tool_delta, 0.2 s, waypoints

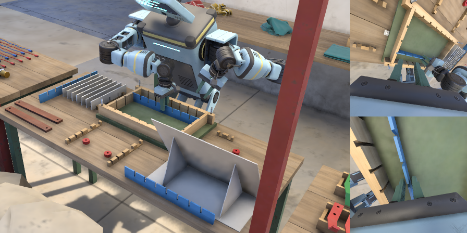R -4 922 1636, 0 100 0, -58 0 -82, 18. L 159 752 1474, -35 90 25, -83 -43 35, 30. Base. Camera 960, 3 51 86, 100 -5 0

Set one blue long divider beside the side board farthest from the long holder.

R500500500500500500505 L500500500 B500500500
